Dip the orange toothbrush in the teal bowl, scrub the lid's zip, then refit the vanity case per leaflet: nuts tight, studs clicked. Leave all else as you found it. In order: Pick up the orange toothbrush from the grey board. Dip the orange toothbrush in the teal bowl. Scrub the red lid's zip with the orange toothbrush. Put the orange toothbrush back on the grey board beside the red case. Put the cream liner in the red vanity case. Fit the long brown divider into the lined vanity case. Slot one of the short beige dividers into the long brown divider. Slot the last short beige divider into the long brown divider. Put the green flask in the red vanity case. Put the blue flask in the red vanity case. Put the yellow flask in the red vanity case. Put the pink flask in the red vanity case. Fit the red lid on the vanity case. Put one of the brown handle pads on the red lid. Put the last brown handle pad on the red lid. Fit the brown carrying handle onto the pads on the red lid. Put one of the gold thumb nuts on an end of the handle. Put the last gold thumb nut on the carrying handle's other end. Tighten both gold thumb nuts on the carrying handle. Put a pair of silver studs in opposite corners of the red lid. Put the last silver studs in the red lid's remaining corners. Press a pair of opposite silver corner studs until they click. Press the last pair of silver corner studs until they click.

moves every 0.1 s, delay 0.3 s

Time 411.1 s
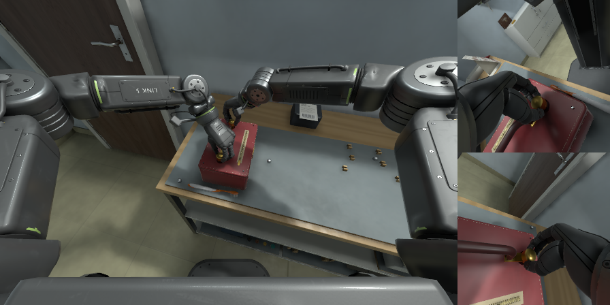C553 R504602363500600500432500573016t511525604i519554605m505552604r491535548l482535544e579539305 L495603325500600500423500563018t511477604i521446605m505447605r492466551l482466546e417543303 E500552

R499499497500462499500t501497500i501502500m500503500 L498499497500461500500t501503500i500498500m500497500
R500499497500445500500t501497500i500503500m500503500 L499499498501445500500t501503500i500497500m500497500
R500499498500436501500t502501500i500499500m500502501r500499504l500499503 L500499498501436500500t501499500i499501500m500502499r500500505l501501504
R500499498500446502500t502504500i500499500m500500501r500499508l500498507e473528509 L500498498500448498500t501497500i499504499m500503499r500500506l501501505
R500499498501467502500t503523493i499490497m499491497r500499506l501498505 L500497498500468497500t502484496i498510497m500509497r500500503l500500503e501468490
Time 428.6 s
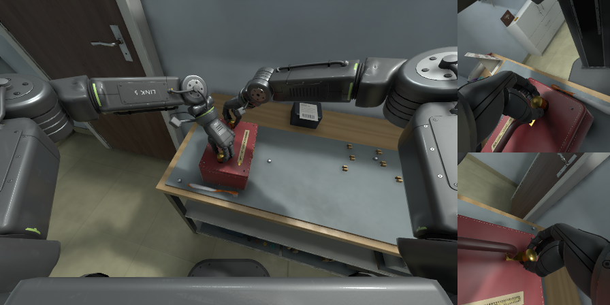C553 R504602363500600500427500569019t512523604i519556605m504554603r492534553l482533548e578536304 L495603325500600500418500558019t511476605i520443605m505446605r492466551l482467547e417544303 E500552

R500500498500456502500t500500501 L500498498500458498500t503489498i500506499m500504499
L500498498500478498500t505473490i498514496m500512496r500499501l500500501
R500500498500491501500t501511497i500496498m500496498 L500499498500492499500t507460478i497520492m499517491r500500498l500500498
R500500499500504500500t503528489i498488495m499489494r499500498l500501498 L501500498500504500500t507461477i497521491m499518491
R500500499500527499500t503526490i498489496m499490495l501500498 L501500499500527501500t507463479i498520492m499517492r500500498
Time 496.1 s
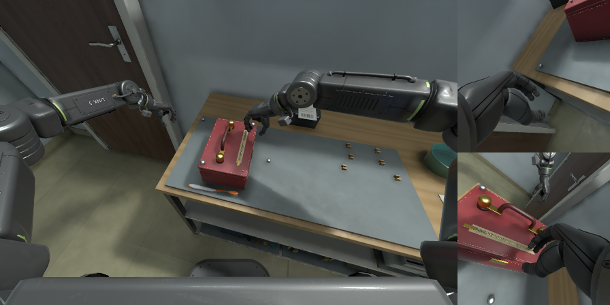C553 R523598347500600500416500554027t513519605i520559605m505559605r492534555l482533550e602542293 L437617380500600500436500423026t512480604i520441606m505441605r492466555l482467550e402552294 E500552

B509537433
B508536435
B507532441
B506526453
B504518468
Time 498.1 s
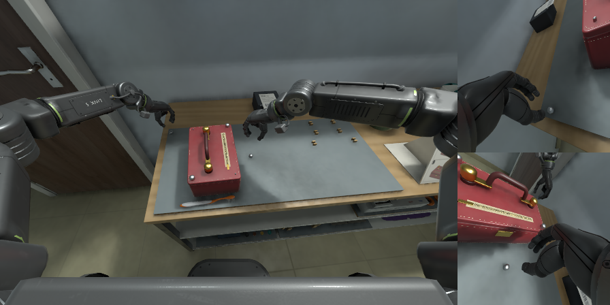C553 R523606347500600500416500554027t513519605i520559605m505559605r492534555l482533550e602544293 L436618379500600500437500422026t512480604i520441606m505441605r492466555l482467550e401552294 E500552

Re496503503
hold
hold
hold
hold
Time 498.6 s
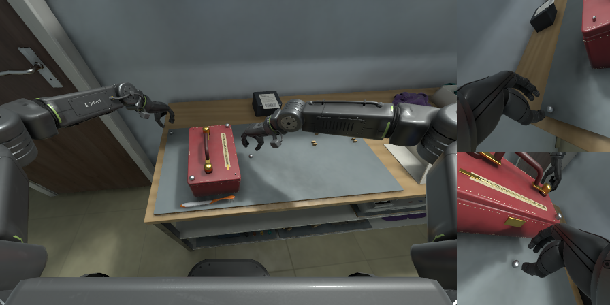C553 R522618347500600500415500553027t513519605i520559605m505559605r492534555l482533550e600551294 L436618378500600500437500422026t512480604i520441606m505441605r492466555l482467550e400551293 E500552

hold
R501511499 L501511500501501500500
R502522499 L501522501
R502529499 L501528501
R501527499501500501500 L500527501
R501523499 L500523500
R501520498 L500519499
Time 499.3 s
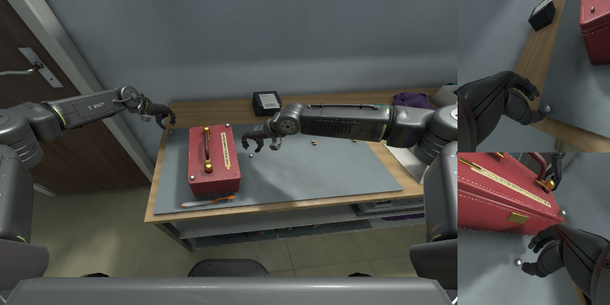C553 R523622347500600500415500553027t513519605i520559605m505559605r492534555l482533550e600552295 L436622379500600500437500423026t512480604i520441606m505441605r492466555l482467550e401553294 E500552

R500513498 L501512499
L501506499
hold
R500500499t500504500i500499500m500498500 Lt500497500i500505500m500503500
Rt500506500i500497500m500495500 Lt500495500i500507500m500505500
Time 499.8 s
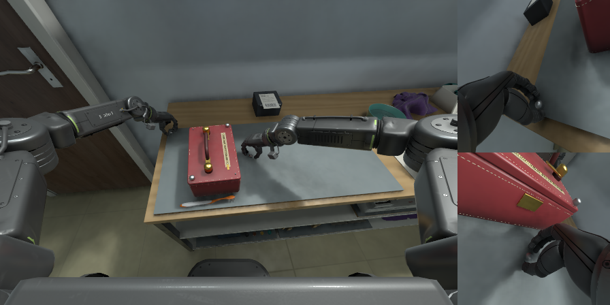C553 R523631347499600500415499553027t513519605i520559605m505559605r492534555l482533550e599557295 L436631379500600500437500423026t512480604i520441606m505441605r492466555l482467550e403559295 E500552

Lm500505500
R500500499t500505500i500496500m500495500 L500500499t500496500i500507499m500505500
Rt500505500i500497500m500495500 Lt500496500i500507499m500505500
Ri500497500m500495500 Lt500496500i500506500m500505500
Rt500506499i500496500m500495500 Lt500501500i499500500m500505500
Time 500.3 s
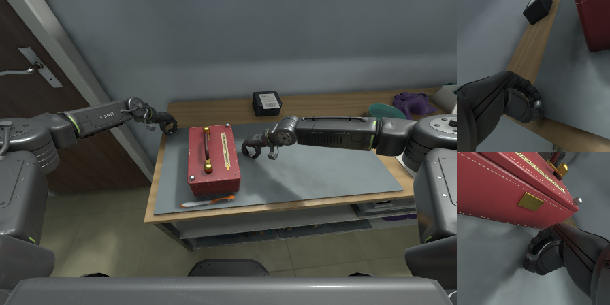C553 R523631347499600501415499553018t513525605i520556605m505555605r492534555l482533550e599558295 L436631379500600500437500423017t512476604i520448606m505445605r492466555l482467550e404560295 E500552

Rt500507499m500495500 Li499499500m500505500
Rt500502500i500496501m500501500 Lt501498499i500503499m500501499
Rt500502499i500496500m500501499 Lt501491498i500506499m500501499r500500499l501500499
Ri500495500 Lt501490498r500500498l501500498
Rt500507498i500499499m500496499l500500499 Lm500502499
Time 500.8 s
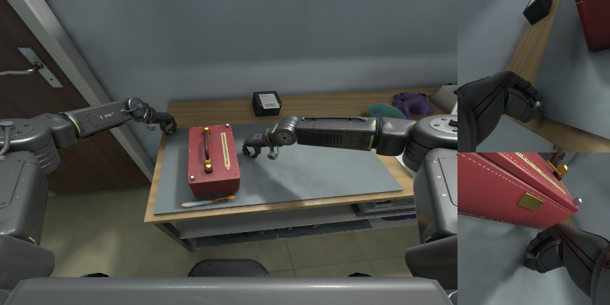C553 R523631347499600500415499553011t513527605i520551605m506550606r492534555l482533550e599558295 L436631379500600501437500423012t512476605i520450606m505452606r492466555l482467550e404560295 E500552

Rt501512497i499497499m500494499r500500498l500500498 Li499505498m500503498r500500497l500500498
Rt501513497 Lt501492498i498506498m500504498l500500498
Rr500500497l500500498 Lr500500498
Rt501511497i499496498l500500498 Lr500500498l500500498
Rt501510497i499495498m499495498r500500498 Lr500500498
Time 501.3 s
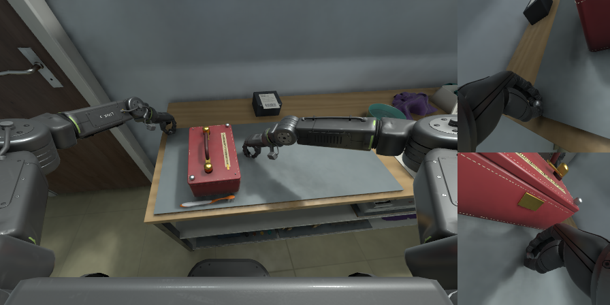C553 R523631347499600500415499553009t513528605i520550606m506550605r492534554l482533549e599558295 L436631379500600501437500423009t512473604i521452606m505451605r492466553l482467548e404560295 E500552

Rr500500498l501500498 Lr500500498l500499498
hold
Rr500500498l500500498
R500500499 Lm500503499r500499499l500499499
R500497499 L500496499
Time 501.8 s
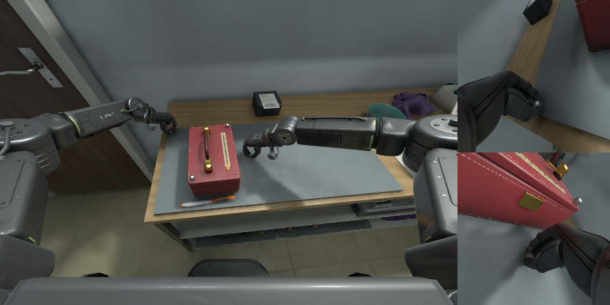C553 R523631347499600500415499553009t513528605i520550605m505549606r492534551l482533546e599558295 L436631379500600500437500423009t512473604i520452606m505452605r492467550l482466545e404560295 E500552

R500490499r499501498l500501499 L500489499
R499479497 L501479498500501500500
R498467494500498500500e503482499 L504467495500502500500r500499499
R495456488500496500500 L510455492500504500500
R492447481500492500500 L517446488500507500500
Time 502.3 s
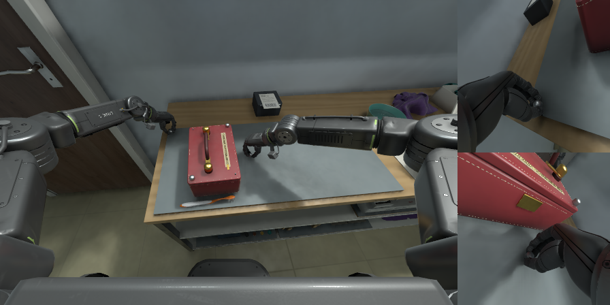C553 R523630347499600500415499553009t513528605i520550605m505549606r492534549l482534545e599557295 L436629379500600500437500423009t512473604i520452606m505451605r492466549l482465544e403559295 E500552

R488442473500489500500 L523442484500511500500
R485442466500486500500 L529442480500514500500
R481450459500483500500e503478495 L535450475500517500500
R478464452499480500500e500483498 L542463471500520500500
R475478447499478500500 L547477469499522500500
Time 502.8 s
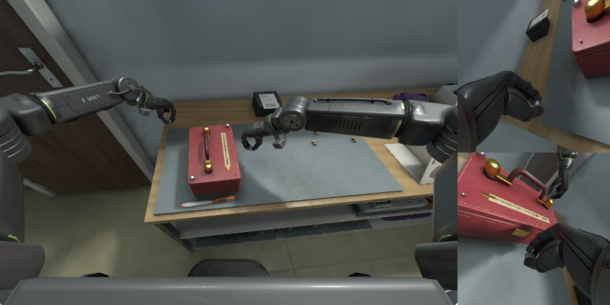C553 R520610340499600501411499545009t513528605i520550605m505549606r491535548l482534544e602548293 L442610375500600501430500429009t512473604i520452606m505451605r492465548l482465544e400549292 E500552

R474489445499477500500t500509497m500494497r500501499l500501499 L549488468499524500500
R476499450499478500500 L544499471499522499500
R481509459499483500500 L535508476500517499500
R487512472499488500500 L523512484500511499500
hold
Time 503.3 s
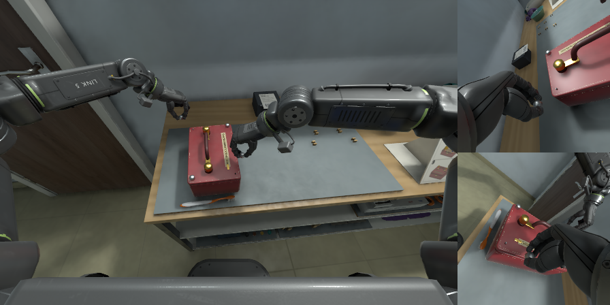C553 R510598320499600501402499517009t513528605i520550605m505549605r491535548l482535544e603542292 L460597364499600501412500453009t512473604i520452606m505451605r492465548l482465544e399542292 E500552

hold
Li499507497m500502499r500499500
R500500498
hold
L501500499499500500500
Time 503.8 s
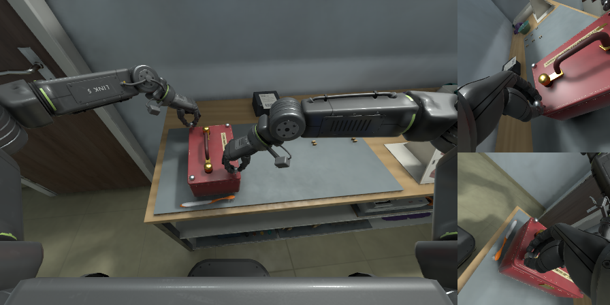C553 R506601311500600500400500504009t513528605i520550605m505549605r491536547l481535543e600544294 L467601359500600501407501464009t512473604i520452606m505451605r492465548l482465544e401544293 E500552

R500504499500500501500 L501504499498500499500
R501508500499500501500 L501508499497500497500
R501510500 L501510499497500497500
R501510500 L501510499t503491498
R500508499e497502502 L500508499499500499500
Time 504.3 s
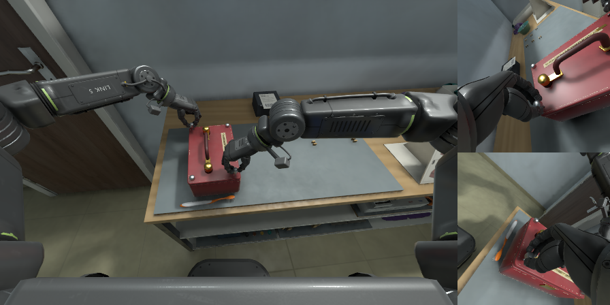C553 R506602311499600500400499504009t513528605i520550605m505549605r491536547l481535543e600544294 L468602359501600500407501465008t512473604i520453605m505451605r492464548l482465544e401544294 E500552

R500507499 L500506499
L500504499
hold
hold
hold
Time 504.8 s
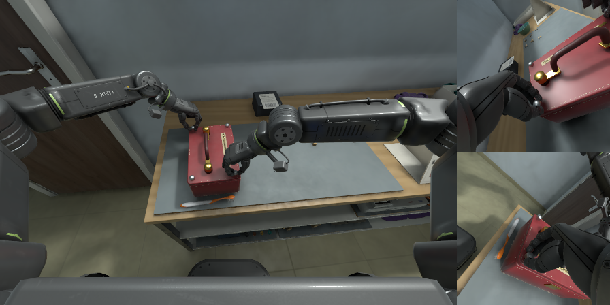C553 R506605311499600499400499504009t513528605i520550605m505549605r491536547l481535543e600546295 L468605359504600497407502464008t513473605i521453605m505451605r492464548l482465544e402547294 E500552

hold
Rt499507498i499497499m500496498 Lt501494498i499505498
Rt500502500i500499500m500499500 Lt500498500i499502500m500501500
Rt500499500i500501500m500501500 Lt500501500i500499500m500499500
Rt500499500m500501500 Lt500501500i500499500m500498500
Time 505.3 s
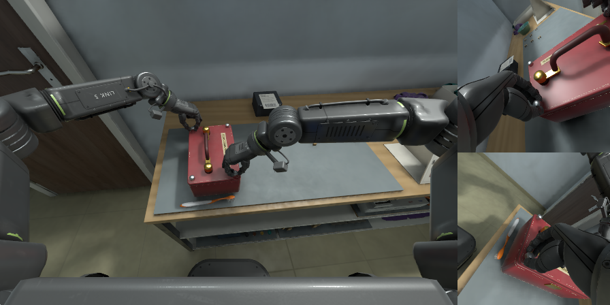C553 R506606311499600499400499504009t513528605i520550605m505549605r491536547l481535543e600546295 L468606359504600497407502464008t513473605i521453605m505451605r492464548l482465544e402548294 E500552

Rt500498500i500502500m500502500 Lt501502500i500498500m500498500
Rt500498500i500503500m500503500 Lt501502500i500497500m500497500
Rt500495500i500506500m500506500r500500501l500499501 Lt501506500i500493500m500495500r500501501l500501501
Rt500496500i500504500r500499504 Li500493500m500495500r500502503l500501503
Rm500504500r500499503l500499502 Lt500504500r500501502
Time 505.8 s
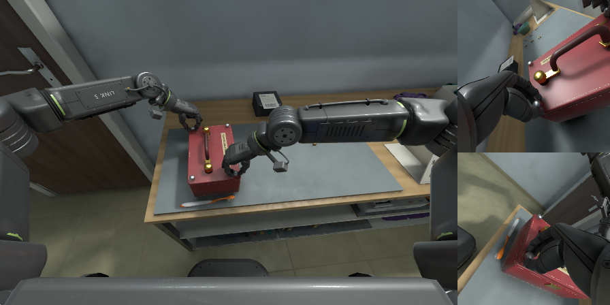C553 R506606311499600499400499504013t513525605i520552605m505551605r491536547l481535543e600546295 L468606359504600497407502464012t512475605i521451606m505449605r492464548l482465544e402548294 E500552

Rt500500499r500499506l501499505 Lt500499500i499497500r500502503l501501504
Lr500501505l500500502
Rr500499504l500500503
Rr500500502l500500501 Ll500500501
Rl500500501 Ll501501502
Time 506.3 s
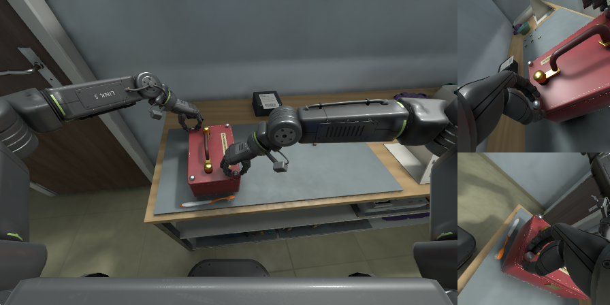C553 R506606311499600499400499504022t513522605i520556605m505557605r492534552l482534547e600546295 L468606359504600497407502464023t513480605i520444606m505444605r492466551l482466547e402548294 E500552

R500498499 L500497499
R500493499 L500492499
R500486499 L500485499
R500476498 L500476499
R501470498 L501470499
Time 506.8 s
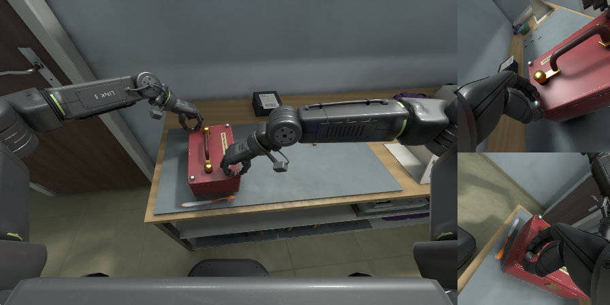C553 R506606311499600499400499504021t513522604i520556605m505557605r492534555l482533549e600546295 L468606359504600497407502464022t513478605i520443606m505444605r492467555l482467550e402548294 E500552

R501476498 L501475499
R500486499
hold
L500499499
R500500499
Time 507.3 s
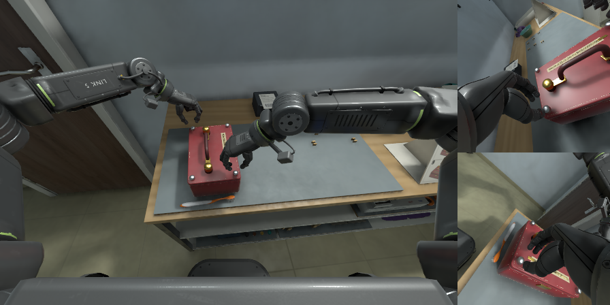C553 R506596311499600499400499504021t513522604i520556605m505557605r492534555l482533549e601542294 L468596359504600497407502464022t513478605i520443606m505444605r492467555l482467550e402544294 E500552

hold
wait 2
Lt512494500i501490501m500495502r500500501
Lt533480493i502467497m500484504r499500513l500502504
Lt542464480i502452488m499457500r496478540l497495524
Lt531452467i501452479m498437482r492435540l490467537
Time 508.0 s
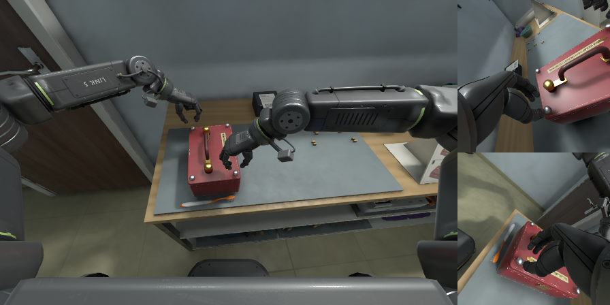C553 R506596311499600499400499504021t513522604i520556605m505557605r492534555l482533549e601542294 L468596359504600497407502464022t513478605i520443606m505444605r492467555l482467550e402543294 E500552

Lt504450462i500471483m498446478r494418517l481436522
Lt489465472i500486489r496430488l483437500
Lt491485488i500494494m500494495r501473487l493465491
Lt495499501i498505505m500509507r501493494l500491494
Lt499512509i493532519m499536517r501520511l501503502
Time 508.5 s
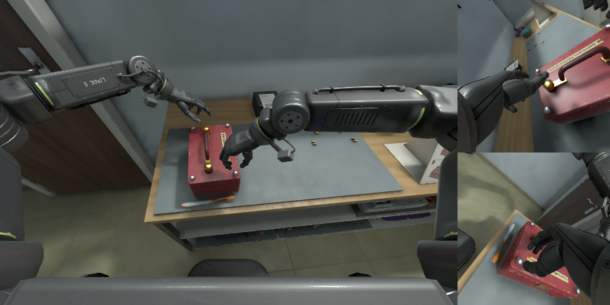C553 R506596311499600499400499504021t513522604i520556605m505557605r492534555l482533549e601542293 L468596359504600497407502464032t560430575i522388590m504382596r485413601l470440588e402543294 E500552

Lt491524512i493558522m500573502r503560508l506530510
Lt481534507i495565513m501577471r506579480l514558495
Lt473538497i499548501m502552458r505561458l515557471
Lt479528494i500523497l506534465
Lt489515496i500506499r501504481l504509477
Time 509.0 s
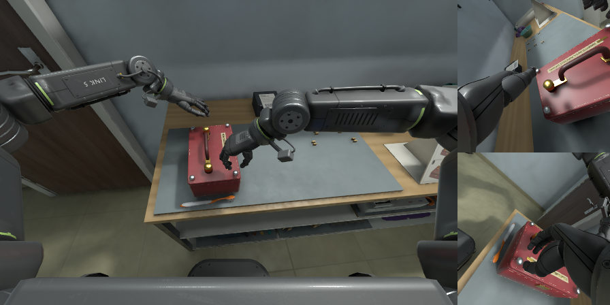C553 R506596311499600499400499504021t513522604i520556605m505557605r492534555l482533549e601542293 L468596359504600497407502464000t546424571i516411604m503411605r486406598l466411582e402543294 E500552

Lt495505498i500501500m500501496r500500494l503500492
Ri500501500 Lt498502499i500502499l501500496
Rt512503501i501511501m500504501r500500501 Lt497502499r500500499l501500497
Rt533520494i502533497m500522504r500498512l501499506
Rt542536481i502552485m500549497r497519539l497506525
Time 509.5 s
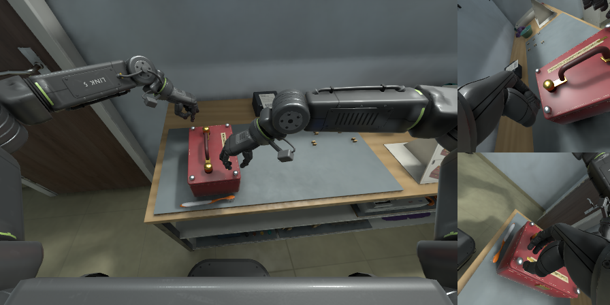C553 R506596311499600499400499504021t513522604i520556605m505557605r492534555l482533549e601542293 L468596359504600497407502464000t520461569i514457605m505463563r492466556l480468553e402543294 E500552

Rt532549467i501550478m499560485r494562541l489535537
Rt504550462i500532480m498550477r494588513l482563521
Rt492534473i500514488l486560501
Rt491516487i500503497m499507494r500527488l494533490
Rt495503499i497494506m499495504r500503497l499511492
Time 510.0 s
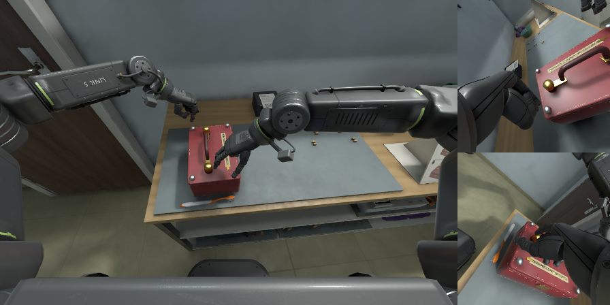C553 R506596311499600499400499504037t556553589i522605595m505601605r489550594l480539575e601542293 L468596359504600497407502464000t518463568i514460604m505463562r492466555l481468550e402543294 E500552

Rt497489508i492469521m499461518r501478512l500498501
Rt491477511i492441523m500424504r503442509l506469510
Rt482465507i496431513m502420473r505423480l514440494
Rt475462498i499453503m502448458r505440459l514443474
Rt479472496l516469464
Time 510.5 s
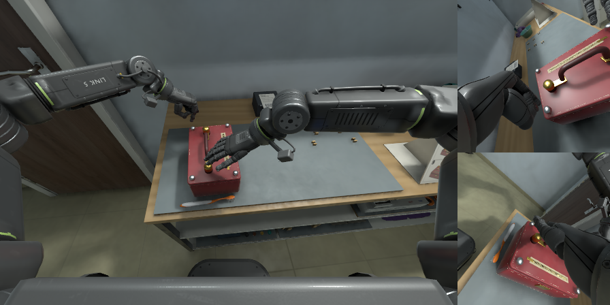C553 R506596311499600499400499504017t548584566i519610592m503616596r486612591l465597577e601542293 L468596359504600497407502464000t517463568i514460604m505463562r492466555l481468550e402543294 E500552

Rt488485496r501495482
Rt495495497i500498499m500500496r500499494l500500492
R500501499t497498497i500497499r500500496l500500497 L500501499
R500508499t498498498i500496499m500500499 L500508500501500501500
R500515500t498498499 L499515500502500503500
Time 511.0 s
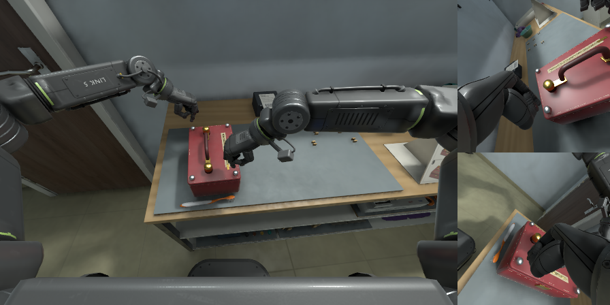C553 R506596311499600499400499504000t521540570i514546606m505537564r491534559l481533553e601542293 L468596359504600497407502464000t517463568i514460604m505463562r492466555l481468550e402543294 E500552

R500517500501500499500e497504503 L499517500502500503500
R500515500 L499514500502500502500
R500511499 L500510499
R500508499 L500508499501500501500
R500506499 L500506498
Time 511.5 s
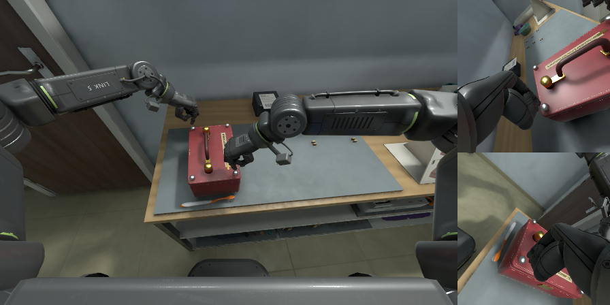C553 R506600312499600499400499504000t518537567i514541605m505537562r491534555l481533550e600544294 L468600359501600498407501465000t517463568i514460604m505463562r492466555l481468550e402545294 E500552

R501506499 L500506499i499497501
R501508499 L500508499
R501509500 L500509499
Ri500499500 Li500497501
L499509500
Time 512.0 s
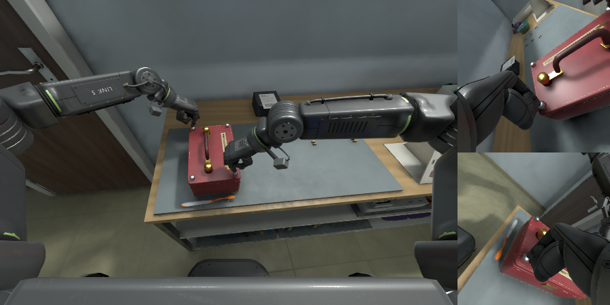C553 R506603312499600500400499504000t518537567i514541605m505537562r491534555l481533550e600544295 L467603360500600500407500464000t517463568i515460604m505463562r492466555l481468550e402546295 E500552

hold
Li499497501
hold
hold
R502502500 L498503500
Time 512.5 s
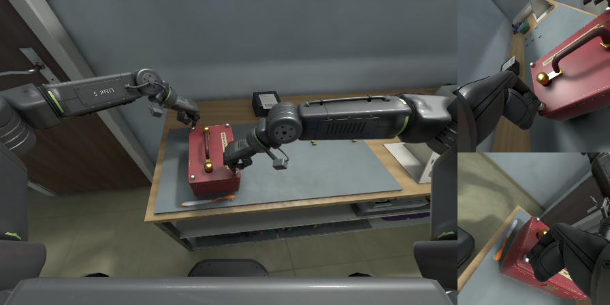C553 R505603313499600500400499504000t518537567i514540605m505537562r491534555l481533550e599545296 L468603360501600500407501464000t517463568i515460604m505463562r492466555l481468550e402546296 E500552

R502497500 L498497500
R502491500 L499491500499500500500
R501485500499500500500 L499485499499500499500
R500480498 L501480497498500498500i500502499
R500479496499500501500 L501479496498500497500i500502500
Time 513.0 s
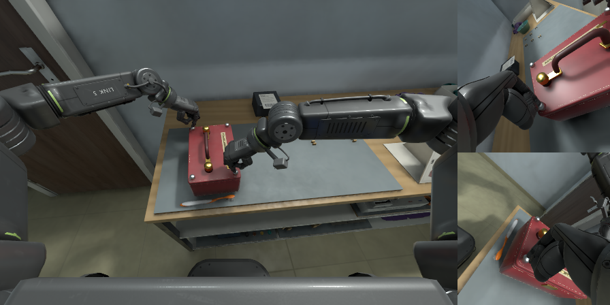C553 R506603312499600500400499504000t518537567i514541605m505537562r491534555l481533550e600545296 L468603360500600500407500465000t517463568i514460604m505463562r492466555l481468550e402546295 E500552

R500485496 L502484497498500497500
Li500501500
hold
R500499500
hold
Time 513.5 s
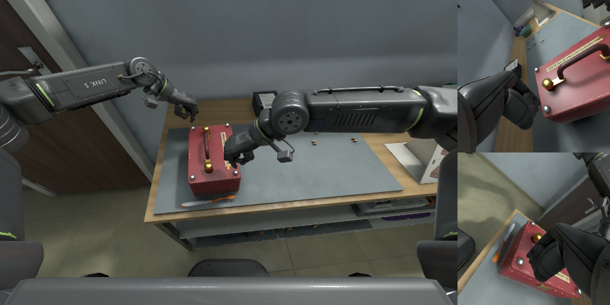C553 R506596311499600499400499504000t518537567i514540605m505537562r491534555l481533550e601542294 L468596359503600497407502464000t517463568i514459605m505463562r492466555l481468550e401544294 E500552

hold
R499500512501505500500e495498503 L502496483500504501500
R497500525501510500500e493496505 L504493466501508501500
R495500540500515500500e487496509 L506490448501512501500
R494500548500518500500e484498511 L507490438501515501500
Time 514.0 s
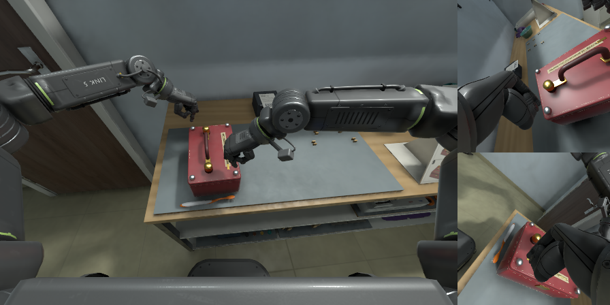C553 R506596312498600499400498504000t518537567i514540605m505537562r491534555l481533550e601542293 L468596359504600497406503465000t517463568i514460605m505463562r492466555l481468550e402544294 E500552

R493500554501520499500e480497513 L508493432501517501500e479492478
R494500557501521499500e477497514 L509497430501517501500
R494500557501521499500e476498514 L509502429501517501500
R494500557501521500500e474498514 L509506430500517501500
R493500557501521500500 L508508437500516501500
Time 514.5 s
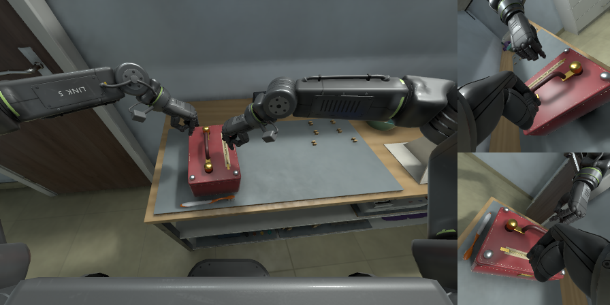C553 R504596330499600499404499527000t518537567i514540605m505537562r491534555l481533550e596541297 L471593336502600499402501483000t517463568i514460605m505463562r492466555l481468550e394541286 E500552

R493499556501520500500 L507509446500513500500
R494499550501518499500 L504506464500509500500
R495500541502516499500
R497500526 L501501493
hold
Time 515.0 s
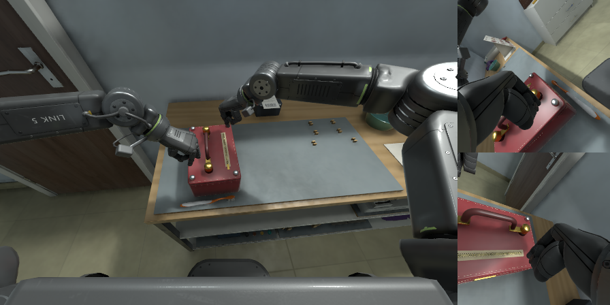C553 R501596354499600498416500554000t518537567i514540605m505537562r491534555l481533550e584540303 L474595311500600501400500504000t517463568i514460605m505463562r492466555l481468550e387540278 E500552

R501499504501502500500
R501499500
hold
hold
R500508499 L501508499
